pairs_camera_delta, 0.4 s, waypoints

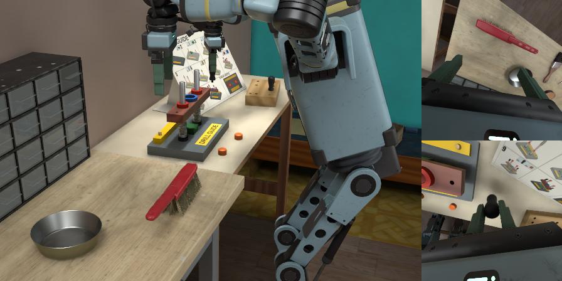R 6 -276 2069, -1 91 40, -17 -40 90, 28. L -107 -135 1263, 0 92 40, -10 40 -91, 110. Base. Camera 786, 0 -92 -40

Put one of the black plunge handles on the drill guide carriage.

R: position x=-36 y=+15 z=-77 rotation rx=-0.2 ry=-23.8 rz=-10.5 grip=-6 | L: position x=+0 y=+1 z=+0 | base forward=+0 left=+0 turn_left=+0.0
